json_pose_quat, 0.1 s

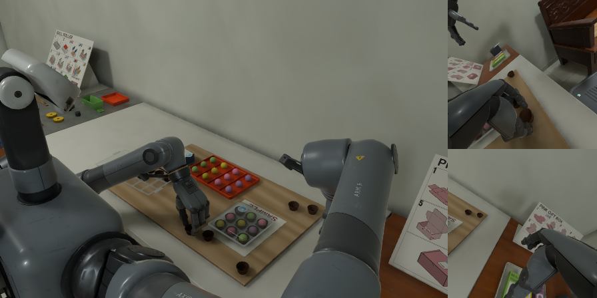R 481 -326 242, -1 0 -100, 99 -13 -1, 96, tips 17 -13 122, 29 106 123, 6 107 125, -18 107 121. L 419 82 34, -1 0 -100, 0 100 0, 17, tips 16 -22 124, 25 -67 125, 6 -44 75, -13 -41 66. Camera -87 -590 750, 60 63 -49, 72 -69 -1
{"right": {"position": [0.481, -0.326, 0.242], "rotation": [0.006, -0.752, -0.659, 0.003], "gripper": 0.096, "thumb": [0.017, -0.013, 0.122], "index": [0.029, 0.106, 0.123], "middle": [0.006, 0.107, 0.125], "ring": [-0.018, 0.107, 0.121]}, "left": {"position": [0.419, 0.082, 0.034], "rotation": [0.005, 0.002, -1.000, 0.002], "gripper": 0.017, "thumb": [0.016, -0.022, 0.124], "index": [0.025, -0.067, 0.125], "middle": [0.006, -0.044, 0.075], "ring": [-0.013, -0.041, 0.066]}}

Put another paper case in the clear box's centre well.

{"left": {"position": [0.419, 0.084, 0.044], "gripper": 0.014, "thumb": [0.017, -0.024, 0.123], "index": [0.025, -0.065, 0.125], "middle": [0.006, -0.044, 0.072], "ring": [-0.013, -0.041, 0.064]}}
